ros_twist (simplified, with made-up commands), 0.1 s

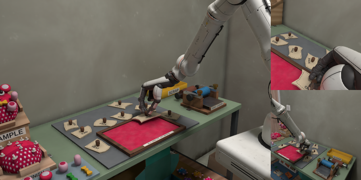R 655 173 867, -2 31 -95, 92 37 10, 6, tips 22 54 176, 34 81 178, 8 83 178, -15 60 80, -31 59 72. Camera -414 760 1416, 84 -42 -34, -46 -89 -4

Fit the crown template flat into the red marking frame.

twist: {linear: {x: 0.002, y: 0.000, z: -0.017}, angular: {x: 0.09, y: -0.13, z: -0.01}}
gripper: {position: 0.000}
thumb: {thumb_x: 0.000, thumb_y: 0.000, thumb_z: 0.000}
index: {index_x: 0.000, index_y: 0.000, index_z: 0.000}
middle: {middle_x: 0.000, middle_y: 0.000, middle_z: 0.000}
ring: {ring_x: 0.000, ring_y: 0.000, ring_z: 0.000}
little: {little_x: 0.000, little_y: 0.000, little_z: 0.000}
